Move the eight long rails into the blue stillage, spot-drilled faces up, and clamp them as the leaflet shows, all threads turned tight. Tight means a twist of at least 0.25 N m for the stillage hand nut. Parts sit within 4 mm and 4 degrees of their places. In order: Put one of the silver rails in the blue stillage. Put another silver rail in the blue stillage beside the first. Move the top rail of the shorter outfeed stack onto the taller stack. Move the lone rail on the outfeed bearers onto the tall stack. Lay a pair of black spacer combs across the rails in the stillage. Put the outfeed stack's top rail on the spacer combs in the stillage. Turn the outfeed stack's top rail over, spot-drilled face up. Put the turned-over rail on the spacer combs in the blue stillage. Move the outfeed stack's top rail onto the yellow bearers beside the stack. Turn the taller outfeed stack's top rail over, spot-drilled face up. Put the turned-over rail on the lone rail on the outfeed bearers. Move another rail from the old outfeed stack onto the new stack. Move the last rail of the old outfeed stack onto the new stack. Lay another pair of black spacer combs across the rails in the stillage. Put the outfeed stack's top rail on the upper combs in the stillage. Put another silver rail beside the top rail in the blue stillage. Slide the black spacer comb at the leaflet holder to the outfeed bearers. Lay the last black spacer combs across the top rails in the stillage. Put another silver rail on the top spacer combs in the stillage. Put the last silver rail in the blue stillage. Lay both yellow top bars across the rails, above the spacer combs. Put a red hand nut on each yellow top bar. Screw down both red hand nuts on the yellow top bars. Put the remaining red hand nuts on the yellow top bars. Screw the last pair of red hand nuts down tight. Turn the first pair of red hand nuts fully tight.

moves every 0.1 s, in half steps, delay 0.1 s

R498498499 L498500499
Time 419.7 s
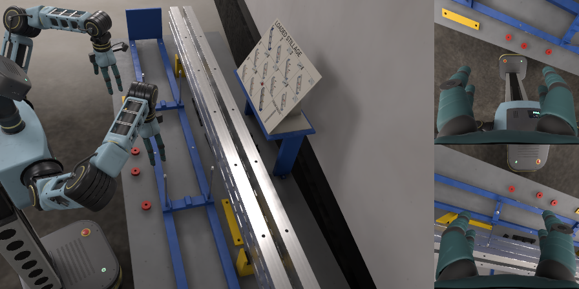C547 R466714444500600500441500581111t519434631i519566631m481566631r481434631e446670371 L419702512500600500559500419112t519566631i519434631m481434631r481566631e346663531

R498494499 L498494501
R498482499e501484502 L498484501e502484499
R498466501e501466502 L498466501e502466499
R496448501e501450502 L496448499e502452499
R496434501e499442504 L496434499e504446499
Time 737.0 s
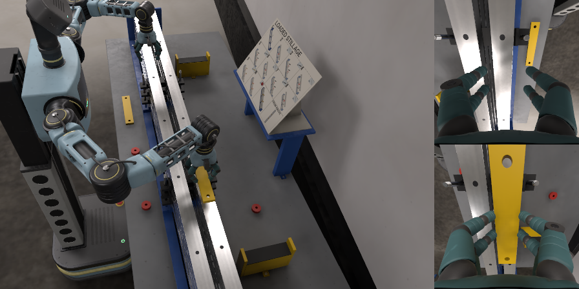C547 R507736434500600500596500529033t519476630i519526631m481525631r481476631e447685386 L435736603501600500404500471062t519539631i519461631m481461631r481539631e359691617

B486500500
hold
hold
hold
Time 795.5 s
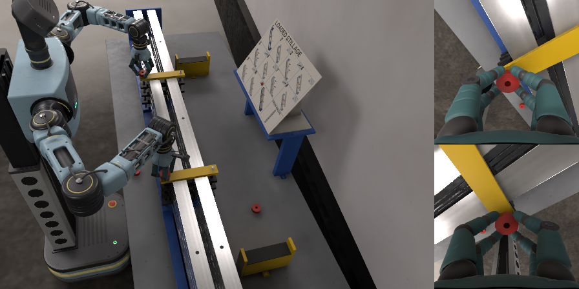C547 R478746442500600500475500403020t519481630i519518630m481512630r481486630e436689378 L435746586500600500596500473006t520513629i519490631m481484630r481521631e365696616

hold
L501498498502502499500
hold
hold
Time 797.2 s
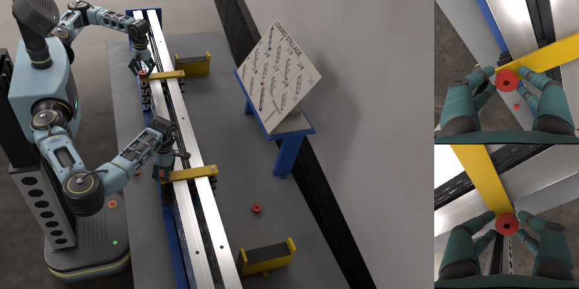C547 R478746442500600500502500400035t519475631i519526631m481526631r481474631e436689378 L435746586500600500600500500037t519526631i519473631m481474631r481526631e365696616

R498498501500366500500t500499500e501494502 L498498501499366498500
R498498501500364500500 L498498501499364498500
R498498499500364500500 L498498499500364500500
R498500499500364500500 L498500499500364500500
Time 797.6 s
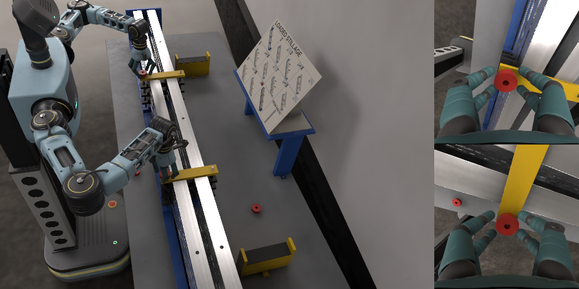C547 R478746442500600500571500430036t519474631i519526631m481526631r481474631e436689378 L435746586500600500572499570037t519526631i519473631m481474631r481526631e364695616

R499500498500364500500 L499500498500364500500
R499500498500364500500 L500500500500364500500
R498498501500364500500 L498498501500364500500
R498498501500366500500e501496502 L498500499500364500500
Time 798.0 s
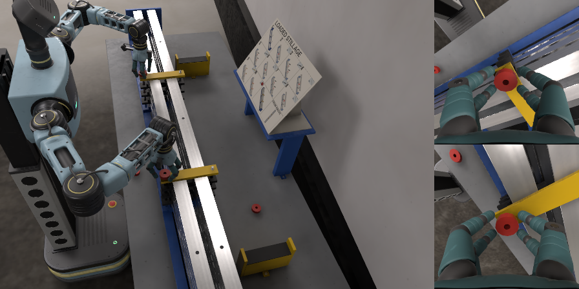C547 R478746442500600500600500500036t519474631i519526631m481526631r481474631e436690378 L435746586500600500502500600037t519526631i519473631m481474631r481526631e365696616

R498500501500366500500 L498498499499366498500
R498500499500364500500 L498498499499366498500
R498500499500364500500 L498498501499364498500
R498498499500364500500 L498500501498364501500
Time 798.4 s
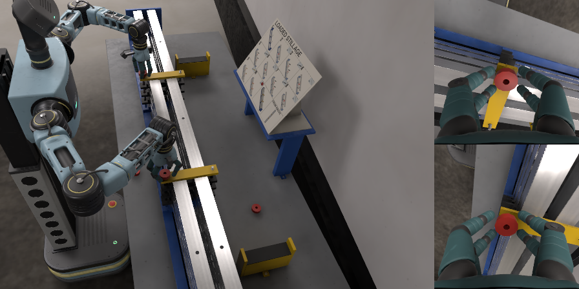C547 R478746442500600500571500570036t519474631i519526631m481526631r481474631e436689378 L435746586500600500432500573037t519526631i519473631m481474631r481526631e365696616

R498498499499364498500 L498500501498364501500e502492501
R498498501499364498500e501494504 L498500499500364500500
R498500499500364500500 L498498499500364500500
R498498501498364501500 L498498499500364500500
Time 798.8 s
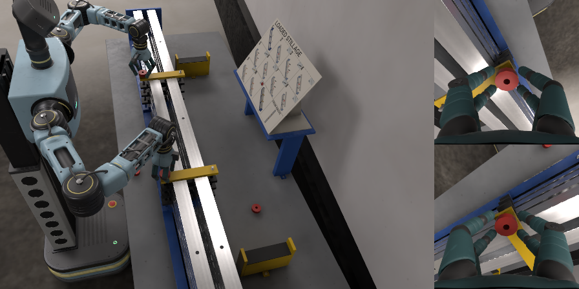C547 R478746442500600500501500600036t519474631i519526631m481526631r481474631e436689378 L435746586500600500400500504037t519526631i519473631m481474631r481526631e365695616

R498500499498364501500 L498498499499364498500
R498498501499364498500 L498500501499364498500
R498500501500364500500 L498500501499364498500
R498500499500364500500 L498500499500364500500
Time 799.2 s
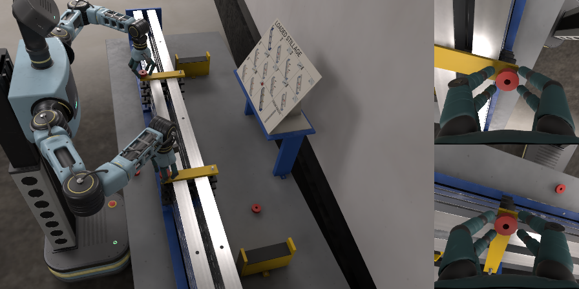C547 R478746442500600500431500572036t519474631i519526631m481526631r481474631e436689378 L435746586500600500426500432037t519526631i519473631m481474631r481526631e364695616

R499500498500364500500 L498498499500364500500
R499498498499366498500e501496502 L498498499500364500500
R498498499499366498500 L498498501500364500500
R498498499499364498500 L498500499500364500500
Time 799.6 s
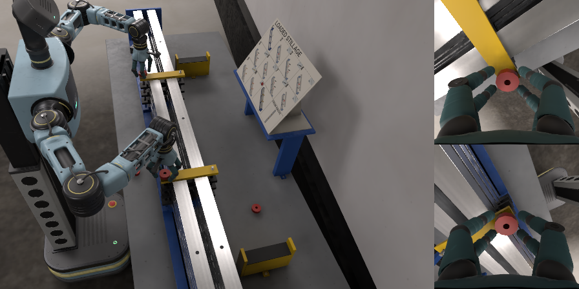C547 R479746442500600500400500503036t519474631i519526631m481526631r481474631e436689378 L435746586500600500495500400037t519526631i519473631m481474631r481526631e365695616

R498500499500364500500 L498500499500364500500
R498500501500364500500 L498500499500366500500
R498498501500388500500 L498498501500388500500
R498498501499428498500 L498498501500430500500
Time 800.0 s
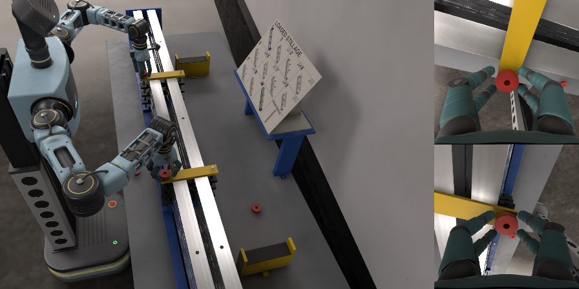C547 R478746442500600500425500434036t519474631i519526631m481526631r481474631e436690378 L435746586500600500565500424037t519526631i519473631m481474631r481526631e365696616

hold
R498500499 L498500499502490499500
hold
hold
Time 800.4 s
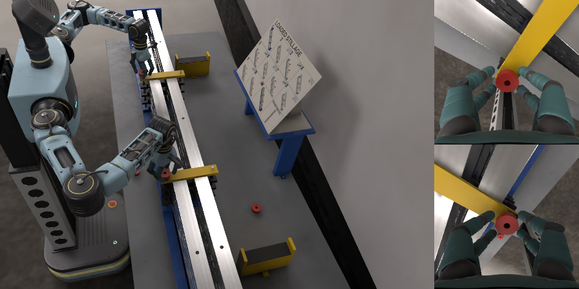C547 R478746442500600500436500423036t519474631i519526631m481526631r481474631e436690378 L435746586500600500575500434037t519526631i519473631m481474631r481526631e365696616

hold
Rt500505500i500496500m500495500r500505500 Lt500495500i500505500m500505500r500495500
hold
Rt500505500i500496500m500495500r500505500 Lt500495500i500505500m500505500r500495500
Rt500505500i500496500m500495500r500505500 Lt500495500i500505500m500505500r500495500
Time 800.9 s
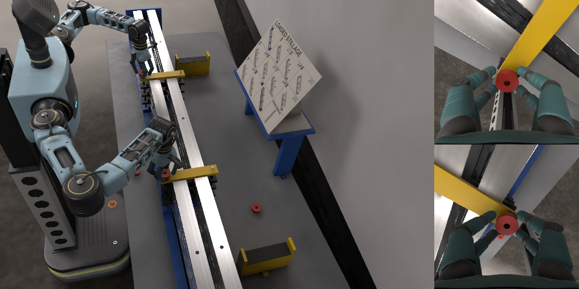C547 R478746442500600500436500424028t519478631i519523631m481522631r481478631e436690378 L435746586500600500575500434029t519522631i519477631m481478631r481523631e365696616

Rt500505500i500496500m500495500r500505500 Lt500495500i500505500m500505500r500495500
Rt500505500i500496500m500495500r500505500 Lt500495500i500505500m500505500r500495500
Rt499500500i500496500m500495500r500505500 Lt500495500i500505500m500501500r500501500
Ri500501500m500499500r500506500 Lt500501500i500505500m500499500r500501500
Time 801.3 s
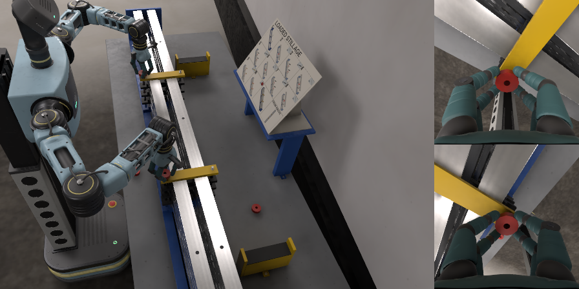C547 R478746442500600500436500424021t519482631i519519631m481518632r481483631e436690378 L435746586500600500575500434017t519516631i519483631m481482631r481519631e365696616

Rt500505499i500496499m500494498r500505498 Lt500499499i500501499m500503499r500497499
Rt500510497i500489496m500488495r500511495 Lt500494498i500508497m500511497r500489497
Rt500511496i500486495m500485494r500513494 Lt500489496i500513494m500516494r500483494
Rt500510496i500486495m500485494 Li500513495r500485495
R498498499500508500500t500511496i500485494m500483493r500514494 L498498501500508500500
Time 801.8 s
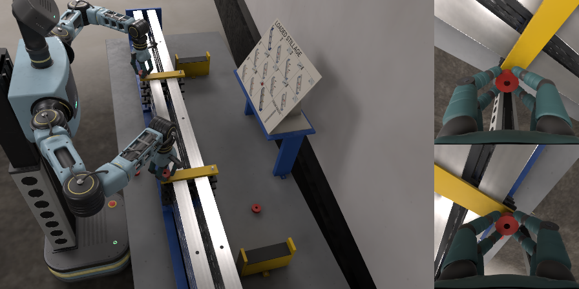C547 R479746442500600500436500424017t519484631i519517630m481516631r481486631e436690378 L435746586500600500575500434013t519514630i519485630m481484631r481518631e365696616

R498498499500544500500t500512495i500483493m500481492r500516493e501494504 L498498501500544500500t499493498
R498498499500586500500i500482493 L498498501500584500500m500513495
R498498499500618500500i500483493 L498498501500616500500
R498498499500630500500 L498498501500630500500t500491497i500513495m500515494r500484494
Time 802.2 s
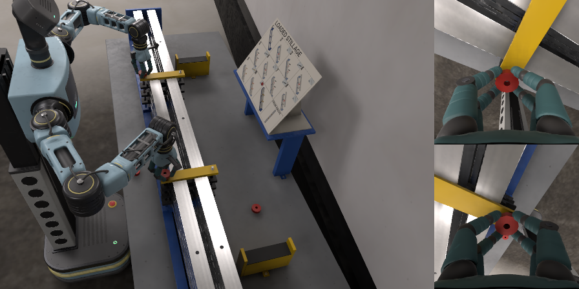C547 R478746442500600500417500445016t519485630i519517630m481515631r481486630e436689378 L435746586500600500554500416013t519514631i519485630m481484631r481518631e365696616

R498498499500634500500 L498498499500636500500t500490496i500515494m500517493r500482493
R498498499500636500500 L498498501500636500500t500489495i500517493m500519492r500480492
R496498499500636500500e501494502 L496498501500636500500e502504499
R496498499500636500500 L496498501500636500500e501494502
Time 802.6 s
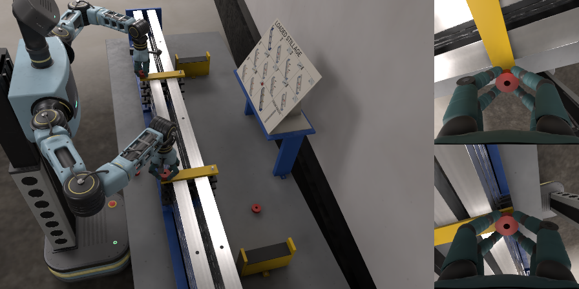C547 R479746442500600500402500518015t519485630i519516630m481515631r481486630e436690378 L435746586500600500480500402012t519514630i519486630m481485631r481518631e365696616

R496498499500636500500 L496498501500636500500
R496498499502636499500 L496498501500636500500
R496498499502636499500 L496498501500636500500
R496498499502636499500 L496498501500636500500
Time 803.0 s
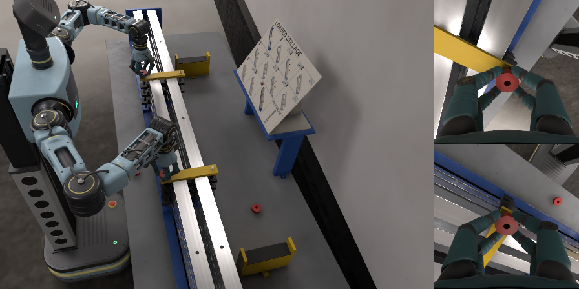C547 R479746442500600500443500582015t519485630i519516630m481515631r481486630e436690378 L435746586500600500417500444012t520514630i519486630m481485631r481518631e365695616

R496498501500636500500e501494502 L497498503500636500500
R494498502500636500500 L497498503500636500500
R494498502500636500500 L497498503500636500500
R494498502502636499500 L497498503500636500500
